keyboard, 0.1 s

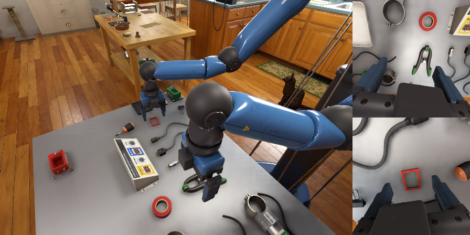R -103 555 625, 0 100 0, -93 0 -37, 80. L 52 403 227, 0 100 0, -41 0 91, 94. Base. Camera 1406, 0 67 74, 100 0 0

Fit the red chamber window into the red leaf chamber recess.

-
